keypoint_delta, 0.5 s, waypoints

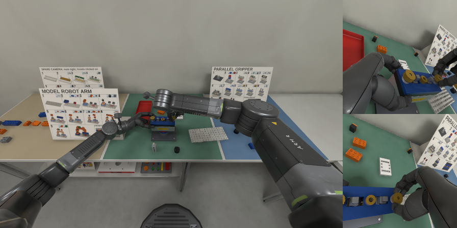R 11 481 451, -1 100 0, 51 1 86, 17, tips 14 28 124, 24 60 125, 6 61 125, -10 40 61, -21 39 55. L -103 518 452, 94 34 -1, -1 0 -100, 53, tips 16 -13 124, 24 -81 125, 6 -81 125, -10 -43 56, -22 -42 51. Base. Head 0 45. Camera 1471, 0 71 70, 100 0 0

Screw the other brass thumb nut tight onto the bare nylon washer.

R499500499504500494499499508t500497500i501503500m500503500r500501501l500500501 L500500500499500515499500485t502485498i499507499m500508498r500500500l501501501 B500500500 E500500
